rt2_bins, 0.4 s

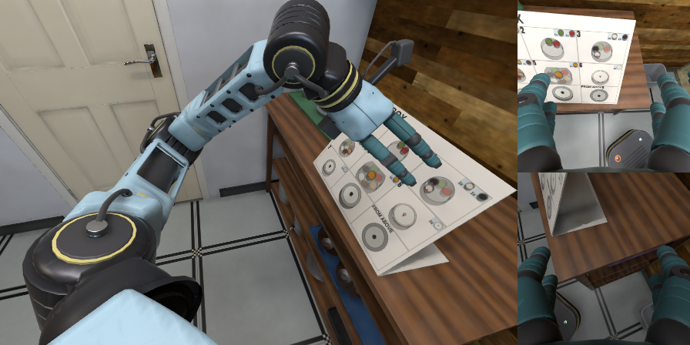R 442 -200 198, 60 43 -67, 61 -79 4, 112, tips 19 -66 131, 19 66 131, -19 66 131, -19 -66 131. L 467 122 328, 59 -46 -66, -56 -83 7, 112, tips 19 66 131, 19 -66 131, -19 -66 131, -19 66 131. Base. Head 45 42. Camera 111 59 537, 52 52 -67, 71 -71 0

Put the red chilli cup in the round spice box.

0 128 128 128 128 128 128 0 128 128 128 128 128 128 128 128 128 128 128 128 128 128 128 128 128 128 0 128 128 128 128 128 128 128 128 128 128 128 128 140 220 90 128 128
